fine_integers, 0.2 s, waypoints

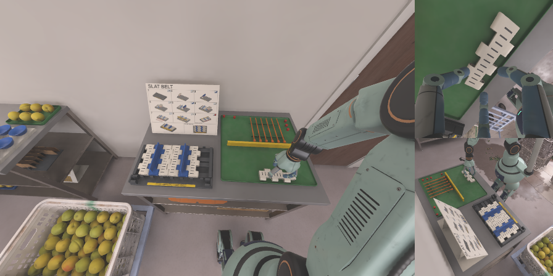R 337 -112 872, 0 2 -100, -100 0 0, 60, tips 0 -38 147, 32 19 147, -33 19 146. Base. Head 2 53. Camera 48 212 1499, 61 2 -79, 4 -100 0
33677,-11229,87163,-22079,22105,177,5954,0,-3775,14671,3234,1861,14712,-3308,1920,14636,0,0,0,405,9188

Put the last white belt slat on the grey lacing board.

33611,-12054,85762,-21771,22571,-28,5951,0,-3783,14670,3250,1865,14712,-3285,1913,14710,5,1,-1,402,9187
